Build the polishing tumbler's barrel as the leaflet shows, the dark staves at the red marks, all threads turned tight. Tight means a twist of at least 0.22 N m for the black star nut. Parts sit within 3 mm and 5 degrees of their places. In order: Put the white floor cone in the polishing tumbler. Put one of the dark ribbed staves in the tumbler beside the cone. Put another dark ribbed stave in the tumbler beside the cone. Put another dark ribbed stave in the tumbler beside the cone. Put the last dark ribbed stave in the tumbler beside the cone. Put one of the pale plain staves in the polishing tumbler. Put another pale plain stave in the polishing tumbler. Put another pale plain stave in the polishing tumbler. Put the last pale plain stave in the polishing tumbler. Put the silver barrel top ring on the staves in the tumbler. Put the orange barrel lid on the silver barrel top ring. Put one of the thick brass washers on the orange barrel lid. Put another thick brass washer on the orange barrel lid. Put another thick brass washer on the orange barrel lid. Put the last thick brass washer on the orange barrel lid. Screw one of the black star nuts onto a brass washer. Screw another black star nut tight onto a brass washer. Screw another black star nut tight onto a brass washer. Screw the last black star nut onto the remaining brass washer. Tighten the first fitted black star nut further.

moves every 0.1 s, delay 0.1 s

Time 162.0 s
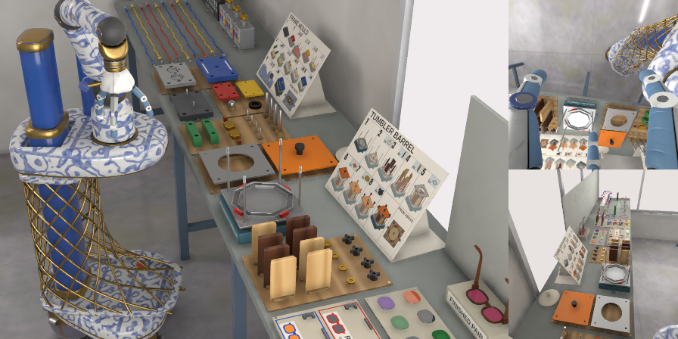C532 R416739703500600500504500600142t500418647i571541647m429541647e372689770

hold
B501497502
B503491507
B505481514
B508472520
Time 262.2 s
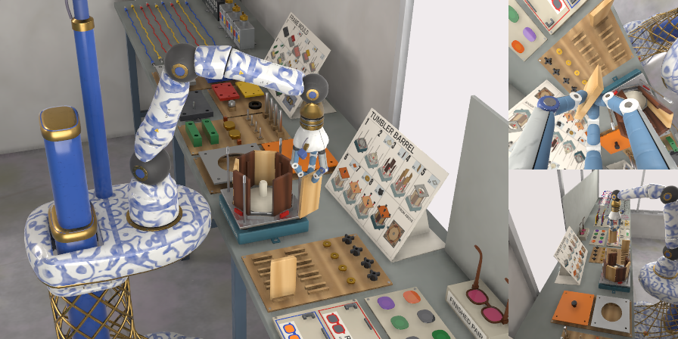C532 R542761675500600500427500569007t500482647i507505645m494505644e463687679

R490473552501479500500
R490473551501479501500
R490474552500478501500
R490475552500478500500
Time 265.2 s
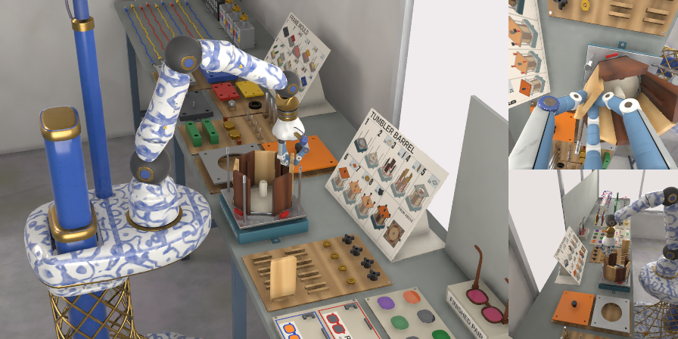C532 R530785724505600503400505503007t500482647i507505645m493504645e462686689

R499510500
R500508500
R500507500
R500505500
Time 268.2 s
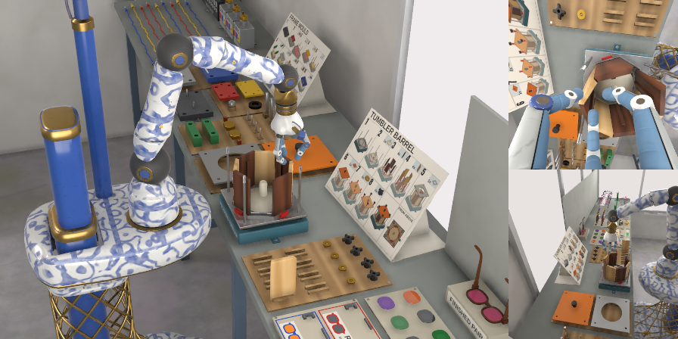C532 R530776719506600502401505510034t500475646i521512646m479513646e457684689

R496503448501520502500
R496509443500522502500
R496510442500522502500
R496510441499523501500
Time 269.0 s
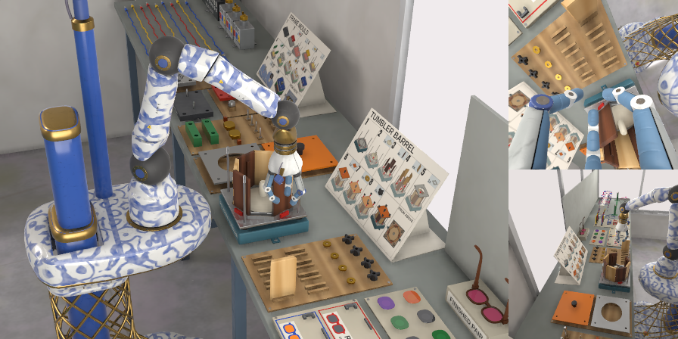C532 R528781670502600502427501568034t500475646i521512646m479513646e453684683

R496510442499522501500
R496510445499522501500
R496512448499520501500
R498518460499515500500e513508480
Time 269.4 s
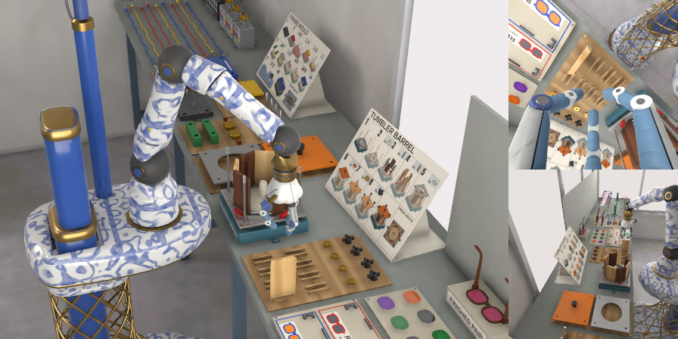C532 R526786644500600501454499589034t500475646i521512646m479513646e459686675

R499523474499510500500e512508483
R499520488499505500500e509506490
R500514497
R500508500
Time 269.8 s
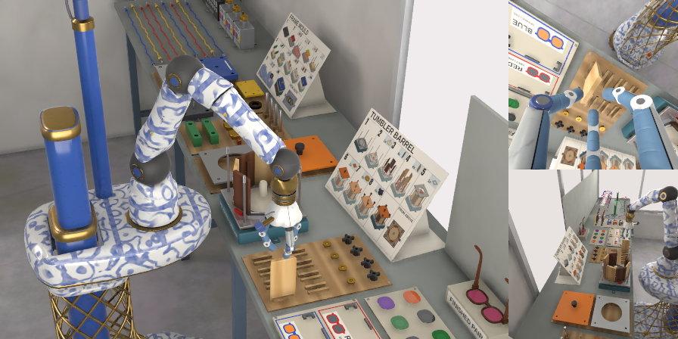C532 R526795635500600501466499594034t500475646i521512646m479513646e465690668

hold
hold
hold
hold
R500504501
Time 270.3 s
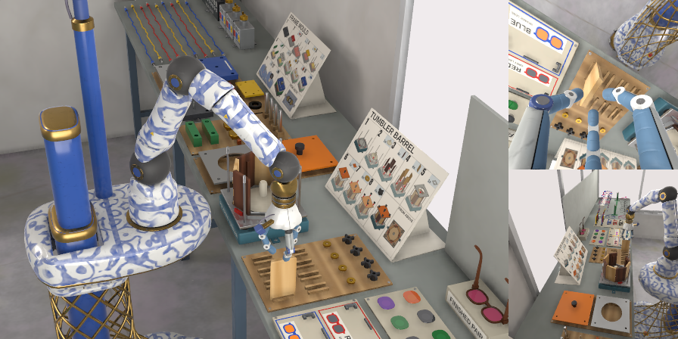C532 R526796635500600500466500594034t500475646i521512646m479513646e466690667

R499508501500500501500
R500513500
R500516500
R500514500
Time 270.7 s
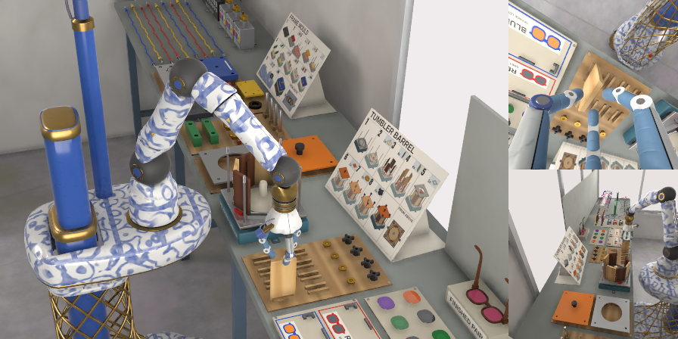C532 R526800635499600500466500594034t500475646i521512646m479513646e467691666

R500508500
R499504500
hold
R500500500
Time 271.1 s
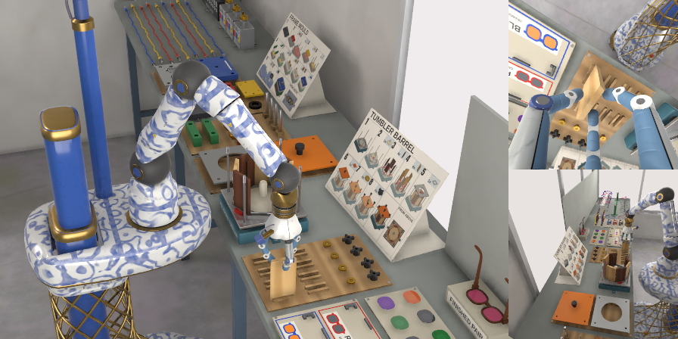C532 R526804635500600500466500594034t500475646i521512646m479513646e469692665

Rt500502500i498499500m502499500
Rt500504500i496498500m504498500
R500500500t500504500
Rt500504500i496498500m504498500
Rt500504500i496497500m504498500
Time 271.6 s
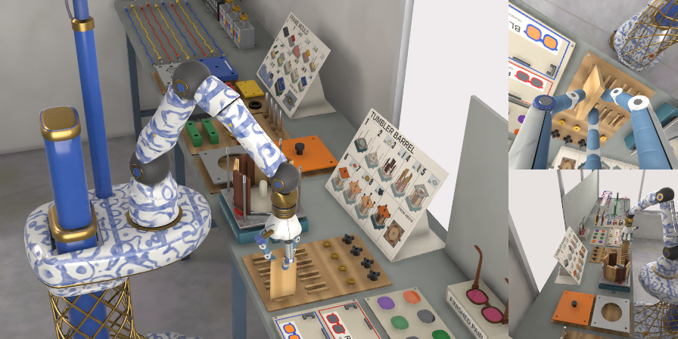C532 R526804635500600500466500594027t500478646i518511646m482511646e469692665

Rt500504500i496497500m504498500
Rt500504500i496497500m504497500
Rt500504500i496498500m504497500
Rt500499500i499500500m504497500
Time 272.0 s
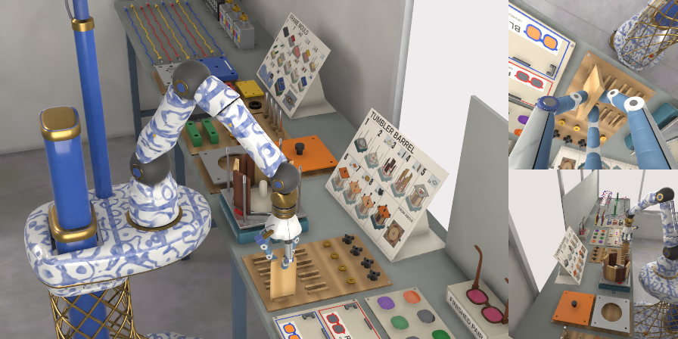C532 R526804635500600500466500594018t500482647i514508647m486509647e469692665

Rt500499500m504497500
Rm505497500
Rt500507498i494496497m505497497
Rt500512495i488492493m509494493
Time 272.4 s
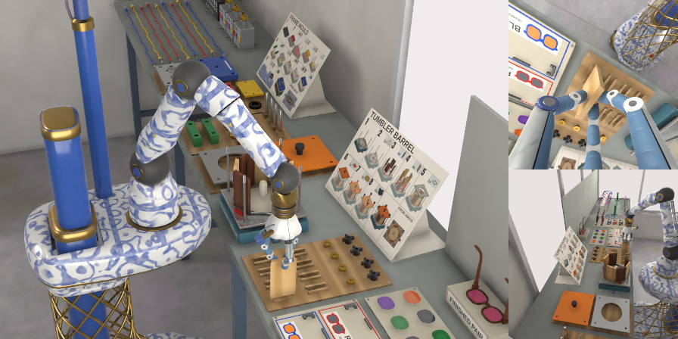C532 R526804635500600500466500594015t500481647i513508647m490507647e469692665

Rt500516493i484490490m513491490
Ri488491492m510490492
Ri492491495m508490494
Rt500513494
Ri493490495m507489494
hold
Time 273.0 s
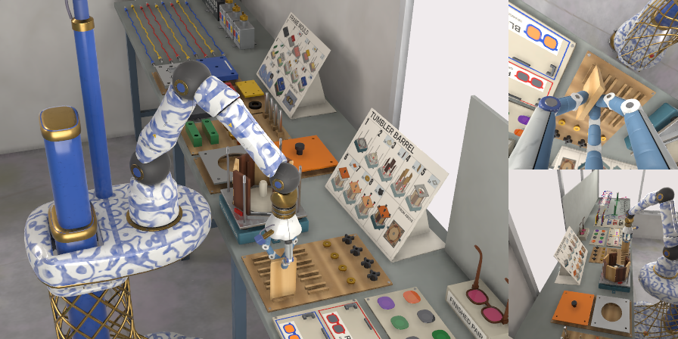C532 R526804635500600500466500594007t500484647i506506644m493506644e469692665

R500499500
R500493500
R500485501t500514493i494490495m506489494
R499473505
R497463512500502500500
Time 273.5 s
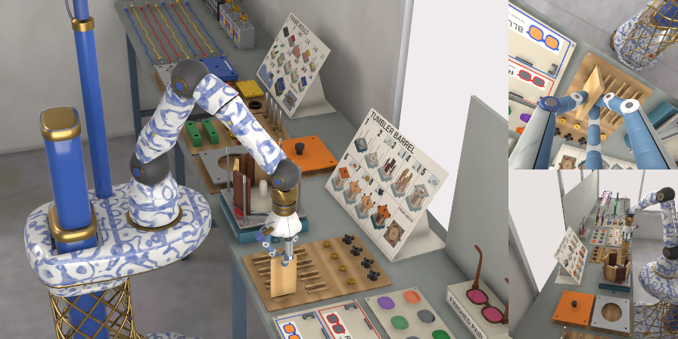C532 R526799635500600500466500594007t500483647i506506644m493506644e466690668

R494459528500505500500t500515492i496489495m505489494
R492460543500506500500
R491462549501507500500
R491463551501508501500m504489495
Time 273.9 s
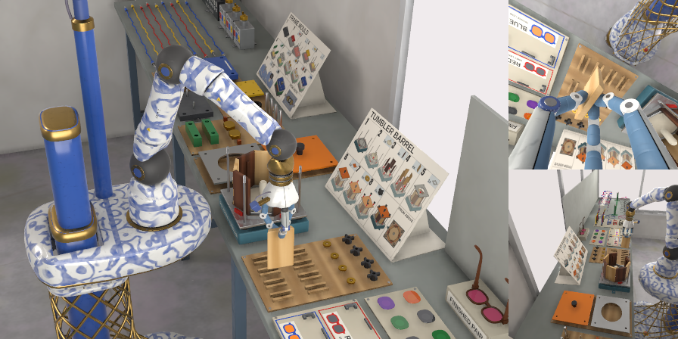C532 R523784646500600499472501596007t500483647i506505644m493505644e457685676

R491462551501509501500
R491463551501508501500t500516492i497490496m504489496
R490463551501508501500
R491463551501508500500
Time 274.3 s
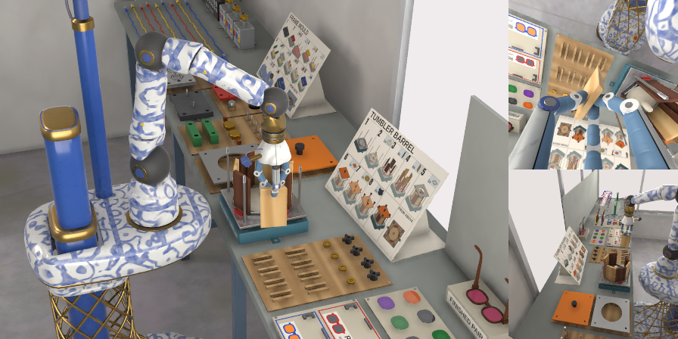C532 R519767669500600499484501599007t500482647i506505644m493505644e442682687

R491463551501508500500i498489496m503489495
R491465550501508501500
R492471546501507501500
R493481541501506500500
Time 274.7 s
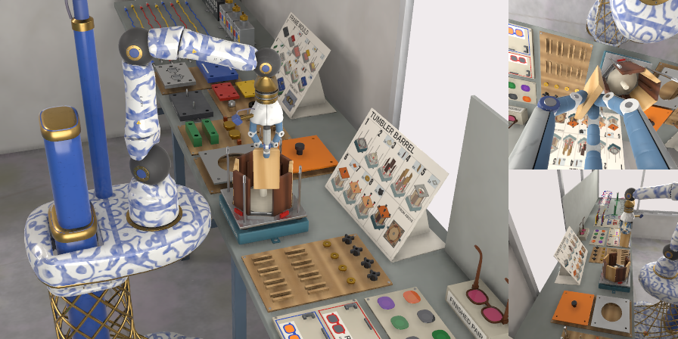C532 R514751690500600499497501600007t500482647i507505644m493505645e432682692

R494500530501505500500
R497517519501503501500
R499520509
R500516503
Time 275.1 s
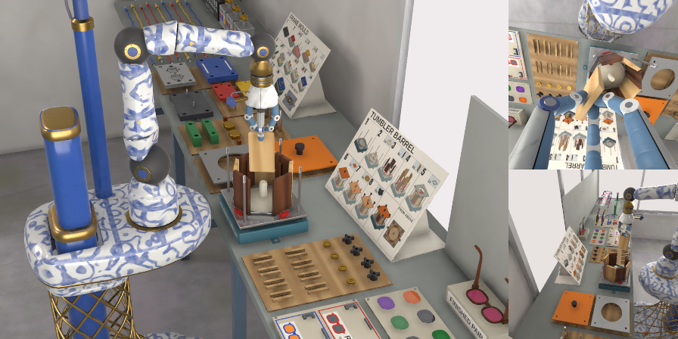C532 R510750704500600499504501600007t500482647i507505644m493505644e430682693

R500508500t500517491i499489497m503489496
R500502500
hold
R500500500
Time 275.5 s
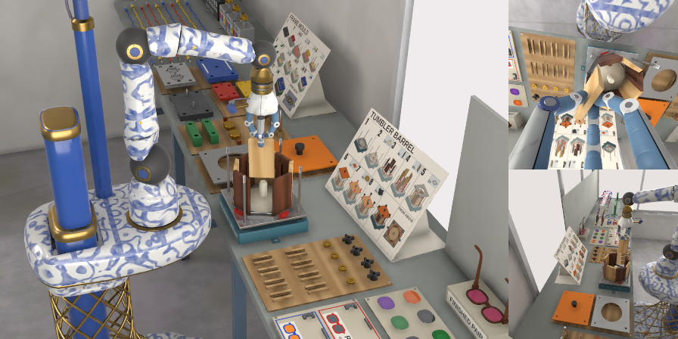C532 R510755705500600500504500600007t500482647i507505645m493505645e431682693

hold
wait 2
R500502501498500501500
R501505502496500502500
R501510502
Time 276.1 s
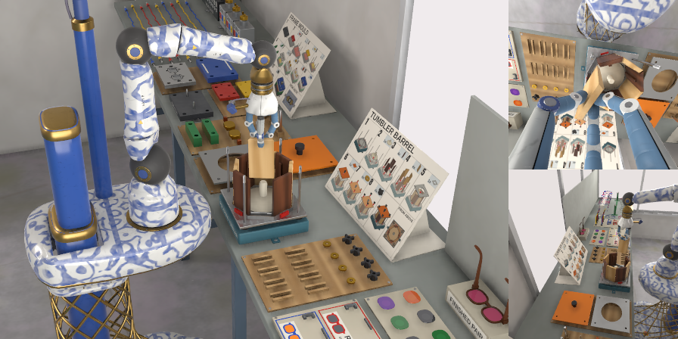C532 R510755705499600499504501600007t500482647i507505645m493505645e432682692

R500514501
R500520500499500500500
R500526500
R500532500
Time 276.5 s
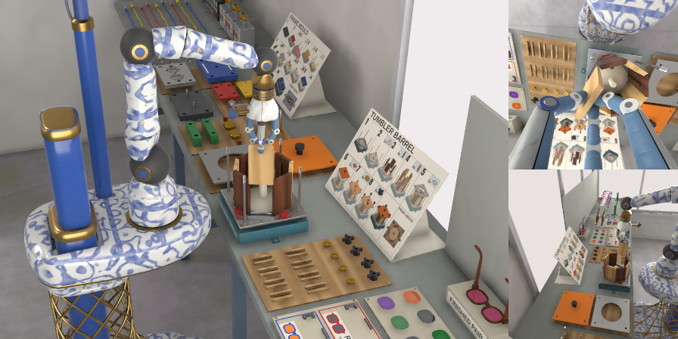C532 R511762705498600496504504600007t500482647i507505645m493505645e434682692

R500536500
R500536500
R501532501
R500525502
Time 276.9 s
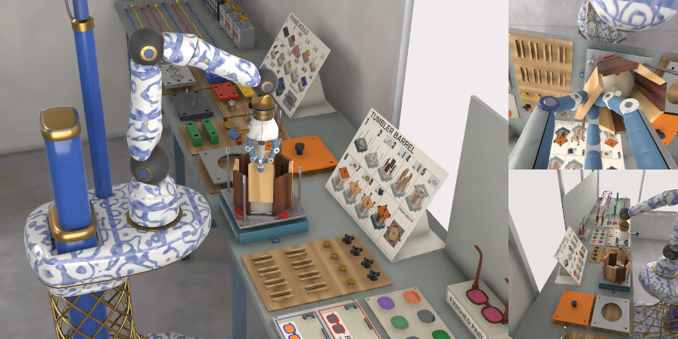C532 R511777705498600496504505600007t500482647i507505645m493505645e440682691

R500519503
R500514502
R500510501
R500508500
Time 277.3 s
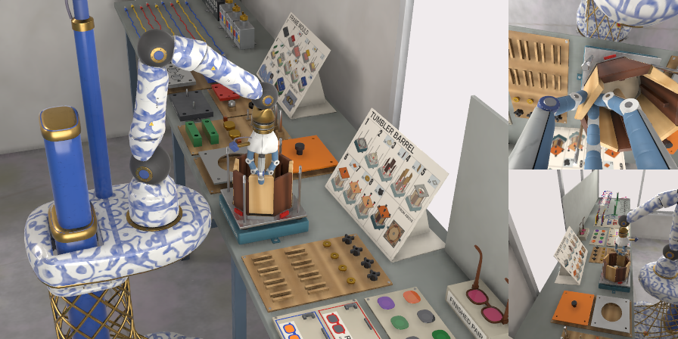C532 R511787706498600495504505600007t500482647i507505645m493505645e446682690

R500507500
R500504500
R500501500
R500500500
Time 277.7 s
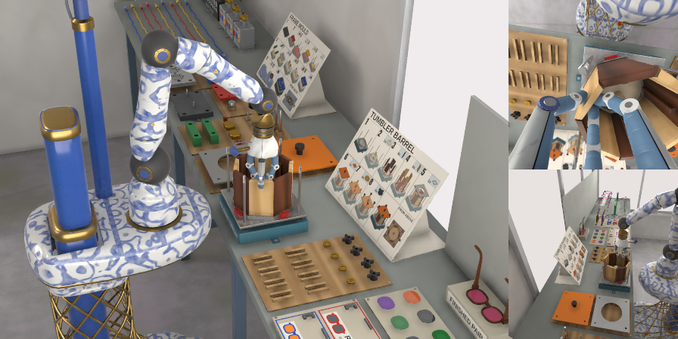C532 R511790706498600496504505600007t500482647i507505645m493505645e447682690

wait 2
Rt500513493i499492497m503494497
Rt500505498i500497499m501497499
Rt500499500i501500500m499500500
Rt500499500i501501500m498500500
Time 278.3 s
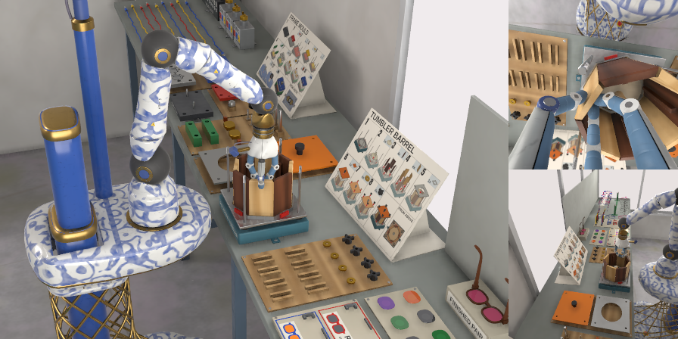C532 R511790706498600496504505600008t500482647i507505645m493505645e447682690

Rt500499500i502501500m498501500
Rt500498499i503501500m497501500
Rt500495499i508504500m492504500
Ri509504501m491504501
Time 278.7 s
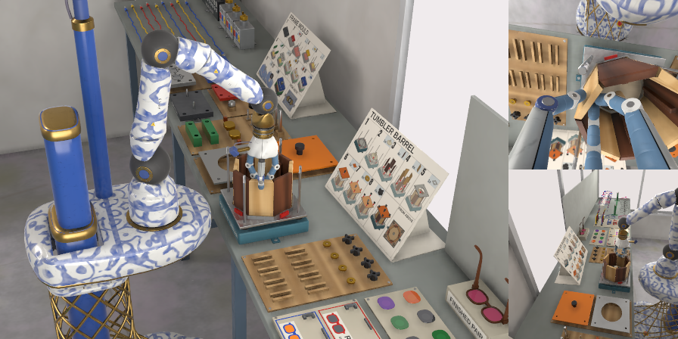C532 R511790706498600496504505600014t500479647i509506645m491506645e447682690

Rt500498500i508504502
Rt500502500m495502501
Rm497501501
Rt500502500
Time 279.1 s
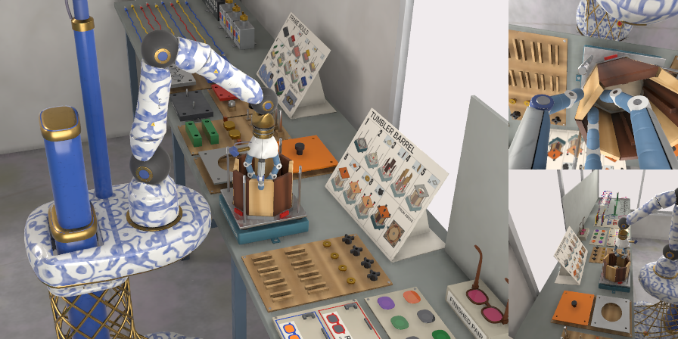C532 R511790706498600496504505600027t500476646i518511646m483510646e447682690

Rm499501501
Ri501500500
hold
hold
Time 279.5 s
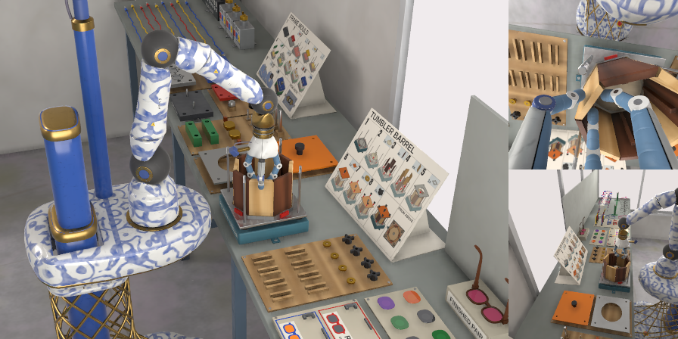C532 R511790706498600496504505600028t500478646i518511646m481511647e447682690

hold
hold
hold
hold
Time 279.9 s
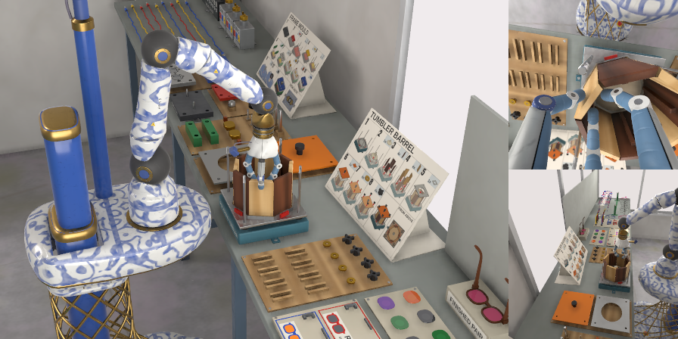C532 R511790706498600496504505600028t500478646i519511646m481511647e447682690

hold
hold
hold
hold
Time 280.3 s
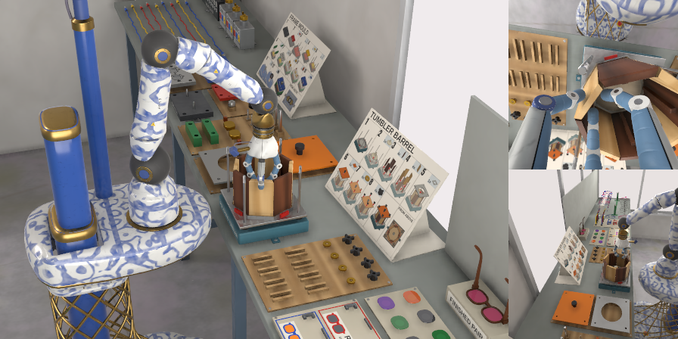C532 R511790706498600496504505600028t500478646i519511646m481511647e447682690

R500494500t500494500i505503500m495503500
R500486500t500489500i510506500m490506500
R500474502500502500500t500484500i514508500m486508500
R500465506500505499500t500483500i516509500m484509500
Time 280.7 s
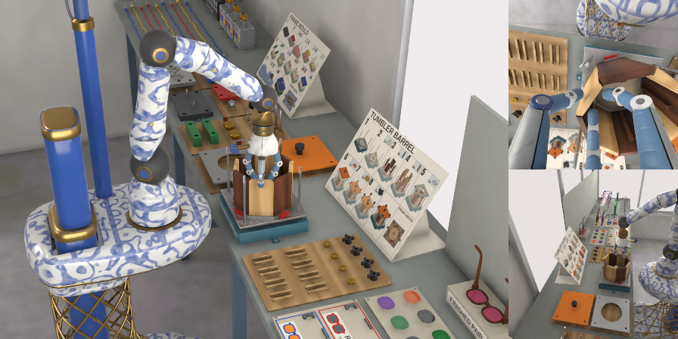C532 R511787706498600496504505600038t500472646i523513646m477513647e445682690

R500469519500514498500t500484500i515509500m485509500
R500479533500524497500
R501493546499533495500
R500504556500541494500t500498500
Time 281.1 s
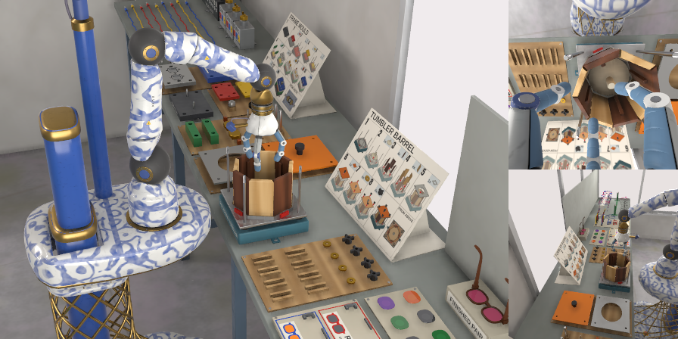C532 R511774715500600496525504597077t500453647i540523647m460523647e439682692

R500509560501544493500
R501511561502544493500e535505504
R500511562503544492500
R500512562504545492500
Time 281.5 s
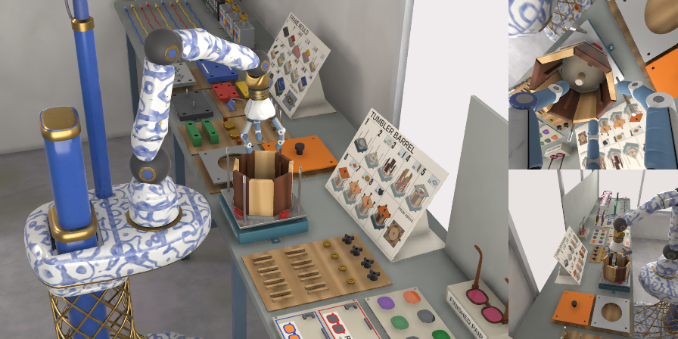C532 R510777740507599493579499561081t500451647i542524647m458525647e451683694

R500517561505544492500
R501523558505542491500
R500532552505537492500
R500542545506532493500
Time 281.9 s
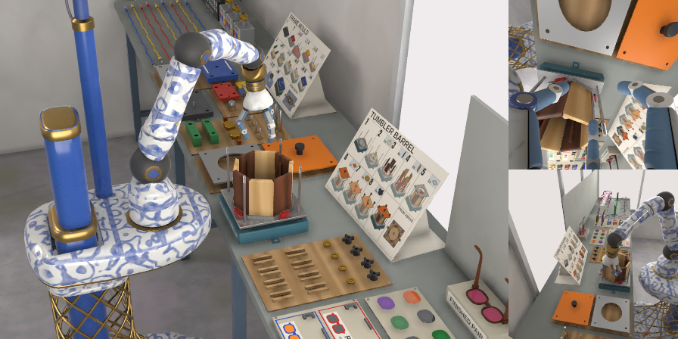C532 R510784766514599491599486499081t500451647i542524647m458525647e467690706

R500551533505524494500
R500556522503516496500
R500553512502508497500e517523524
R501545504e514519516
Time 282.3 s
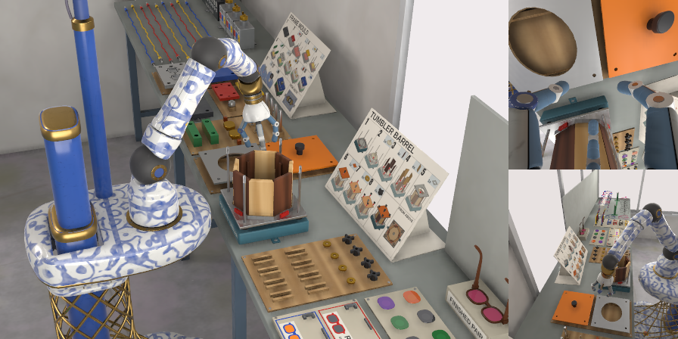C532 R509805782518598490590480461081t500451647i542524647m458525647e476701723

R501531500501500500500
R500518500501500500500
R500508499
R500503499
